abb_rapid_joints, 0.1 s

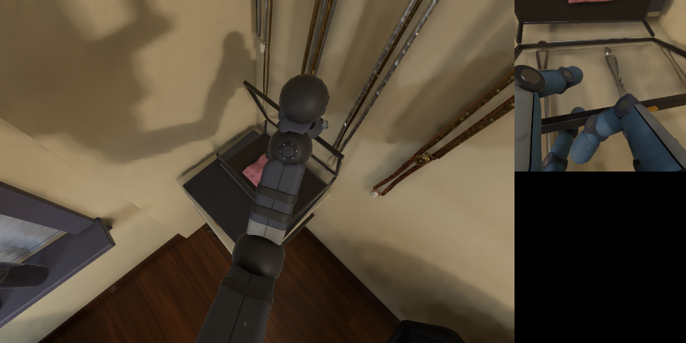R joints -9 56 81 0 -105 -19, 631 104 327, 52 8 -85, 74 46 49, 55, tips 0 -35 147, -21 0 94, 0 36 147, -35 0 147. Torso joints 381. Base. Camera 258 31 753, 43 23 -87, 47 -88 0
MoveAbsJ [-9.4,56.1,81.0,-0.2,-105.5,-19.3], vmax, fine, tool0;
g_MoveTo 54.9;
Set_thumb [0.0,-35.2,146.7];
Set_index [-20.7,-0.3,93.9];
Set_middle [0.1,35.7,146.7];
Set_ring [-35.3,0.1,146.7];
Set_torso [381.5];
Set_base [0.0,0.0,0.0];

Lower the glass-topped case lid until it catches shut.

MoveAbsJ [-10.9,48.1,93.1,0.2,-107.9,-20.8], vmax, fine, tool0;
g_MoveTo 53.8;
Set_thumb [0.0,-35.3,146.9];
Set_index [-20.4,-0.4,93.6];
Set_middle [0.6,34.0,146.7];
Set_ring [-34.9,0.0,146.6];
